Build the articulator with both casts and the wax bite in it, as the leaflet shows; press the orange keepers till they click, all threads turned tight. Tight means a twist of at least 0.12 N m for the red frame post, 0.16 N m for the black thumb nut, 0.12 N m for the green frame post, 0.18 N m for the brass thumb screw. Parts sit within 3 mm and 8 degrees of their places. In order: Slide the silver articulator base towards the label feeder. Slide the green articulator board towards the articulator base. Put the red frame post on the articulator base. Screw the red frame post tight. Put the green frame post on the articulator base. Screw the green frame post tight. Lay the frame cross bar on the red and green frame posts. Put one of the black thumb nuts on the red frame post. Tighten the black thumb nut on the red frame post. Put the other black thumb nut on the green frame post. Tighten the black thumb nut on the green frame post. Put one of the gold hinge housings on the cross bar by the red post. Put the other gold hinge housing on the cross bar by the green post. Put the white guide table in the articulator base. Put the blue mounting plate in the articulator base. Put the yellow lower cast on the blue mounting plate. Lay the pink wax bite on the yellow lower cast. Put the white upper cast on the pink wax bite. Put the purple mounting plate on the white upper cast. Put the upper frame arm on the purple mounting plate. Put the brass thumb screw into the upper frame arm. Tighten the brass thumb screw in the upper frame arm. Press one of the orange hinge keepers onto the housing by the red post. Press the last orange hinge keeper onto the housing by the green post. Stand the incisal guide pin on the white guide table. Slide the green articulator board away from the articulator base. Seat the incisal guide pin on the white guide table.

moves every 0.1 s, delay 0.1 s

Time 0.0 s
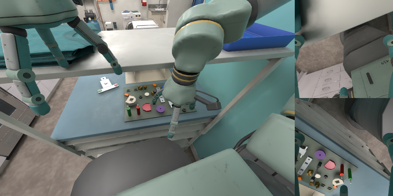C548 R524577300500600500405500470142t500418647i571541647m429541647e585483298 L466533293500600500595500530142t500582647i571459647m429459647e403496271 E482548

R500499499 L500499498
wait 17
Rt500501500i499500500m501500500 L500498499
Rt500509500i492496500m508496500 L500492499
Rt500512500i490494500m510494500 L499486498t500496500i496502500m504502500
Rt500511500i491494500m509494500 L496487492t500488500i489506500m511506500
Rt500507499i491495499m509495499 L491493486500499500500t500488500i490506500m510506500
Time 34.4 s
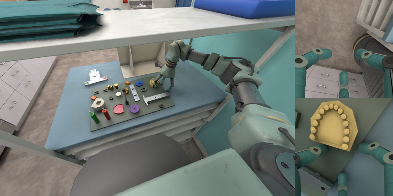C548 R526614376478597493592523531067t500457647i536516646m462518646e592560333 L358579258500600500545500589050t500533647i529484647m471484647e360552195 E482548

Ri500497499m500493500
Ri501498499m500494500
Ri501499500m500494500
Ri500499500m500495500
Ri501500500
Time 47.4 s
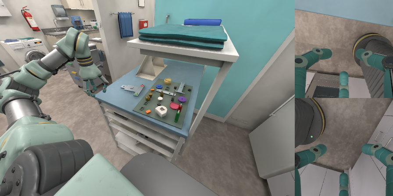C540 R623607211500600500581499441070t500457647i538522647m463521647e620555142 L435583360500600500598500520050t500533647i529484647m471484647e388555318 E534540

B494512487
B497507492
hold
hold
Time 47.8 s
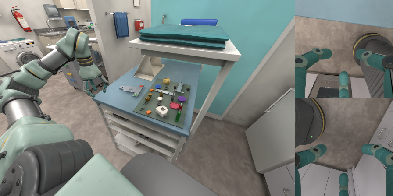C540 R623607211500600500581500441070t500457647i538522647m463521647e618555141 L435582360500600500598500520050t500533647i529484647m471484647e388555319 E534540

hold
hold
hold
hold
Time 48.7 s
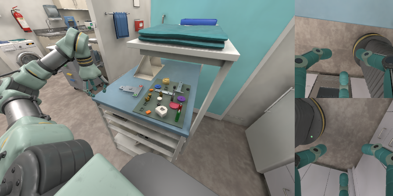C540 R623607211500600500581500441070t500457647i538522647m463521647e617555141 L435582360500600500598500520050t500533647i529484647m471484647e387555319 E534540

B523522488
B533532483
B540538480
B543540479
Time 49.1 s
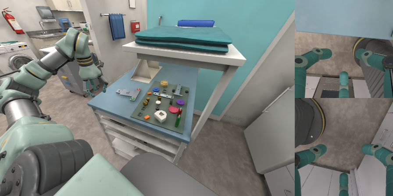C540 R622608212500600500581500441070t500457647i538522647m463521647e618555141 L434582361500600500598500520050t500533647i529484647m471484647e387555317 E534540

B541538480
B534532483
B524523488
B512512493
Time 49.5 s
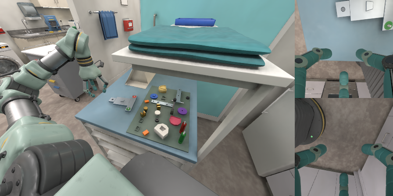C540 R623607210500600499581499441070t500457647i538522647m463521647e618555137 L435583359500600499598500520050t500533647i529484647m471484647e387555315 E534540

hold
hold
hold
hold
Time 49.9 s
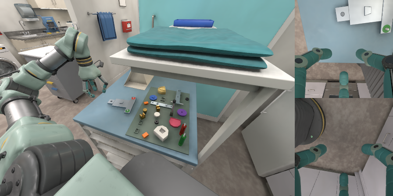C540 R623608210500600500580500441070t500457647i538522647m463521647e616555141 L435582360500600500598500520050t500533647i529484647m471484647e387555320 E534540

hold
hold
hold
hold
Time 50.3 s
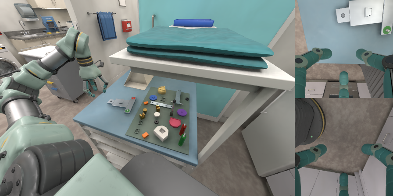C540 R623607211500600500581500441070t500457647i538522647m463521647e617555141 L435583360500600500598500520050t500533647i529484647m471484647e387555319 E534540

hold
hold
hold
L508502498500492500500
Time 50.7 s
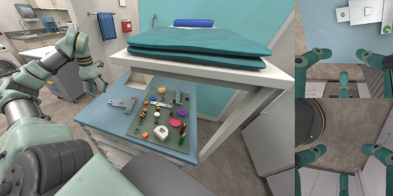C540 R623607211500600500581500441070t500457647i538522647m463521647e617555141 L435582360500600500598500520050t500533647i529484647m471484647e387555319 E534540

L517505496500484500500
L530509494500473500500
L538511493500466500500
L545514493500460500500
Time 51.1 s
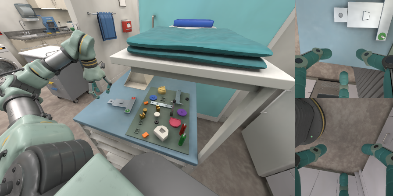C540 R623607211500600500581500441070t500457647i538522647m463521647e617555141 L441585359500600500592500538050t500533647i529484647m471484647e388554321 E534540

L547515492500457499500
L548515492500456499500
L548515492501455499500
L548515492500456499500
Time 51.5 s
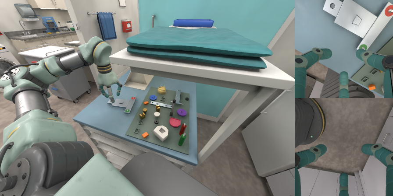C540 R623607211500600500581500441070t500457647i538522647m463521647e617555141 L456590357499600500564501577050t500533647i529484647m471484647e394550327 E534540

L546515492500458499500
L538512493500464499500
L529509494500472499500e521493515
L517505496500483499500e513496509
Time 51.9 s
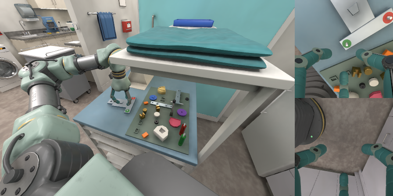C540 R622608211500600500581500441070t500457647i538522647m463521647e617555141 L471595355500600500523500597050t500533647i529484647m471484647e403547335 E534540

hold
L502499499500497500500
hold
L499499500
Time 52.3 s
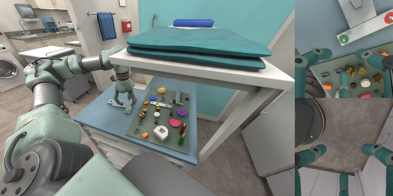C540 R622608211500600500581500441070t500457647i538522647m463521647e617555141 L475596354500600500512500599050t500533647i529484647m471484647e407546337 E534540

hold
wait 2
L498500500
hold
hold
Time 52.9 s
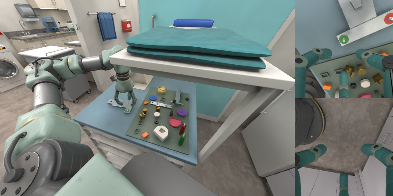C540 R622608211500600500581500441070t500457647i538522647m463521647e617555141 L474596354500600500512500599050t500533647i529484647m471484647e407546337 E534540

hold
L512504494501493500500t500502500i502499500m498499500
L527510488501485502500
L548514480498474505500
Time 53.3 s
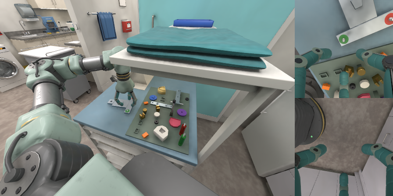C540 R623608211500600500581500441070t500457647i538522647m463521647e617555141 L476597354500600500508500600052t500534647i529483647m471483647e407546338 E534540

L563515474495466509500
L573512470492461512500
L577509467491459514500
L577504465492458514500
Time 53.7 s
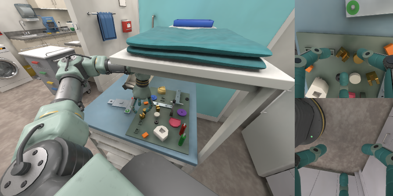C540 R622608211500600500581500441070t500457647i538522647m463521647e617555141 L496602345490599492471504595054t500535647i531483647m470483647e428546349 E534540

L576501463494459513500
L574498461499459510500
L572496459505459506500
L567495458512461498500
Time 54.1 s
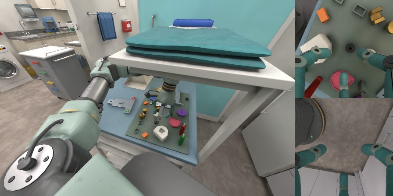C540 R622608210500600500581500441070t500457647i538522647m463521647e616555141 L522603333482596480430501571054t500535647i531483647m469483647e459549355 E534540

L559495459518464492500
L544496465518472488500e541503492
L529496474516479488500e527500494
L515497485510488492500
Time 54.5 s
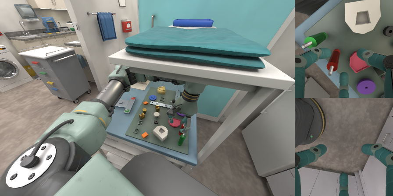C540 R622608210500600500580500441070t500457647i538522647m463521647e616555141 L541602320494600494408497539054t500535647i531483647m469483647e479552353 E534540

hold
L501499498501498498500
hold
hold
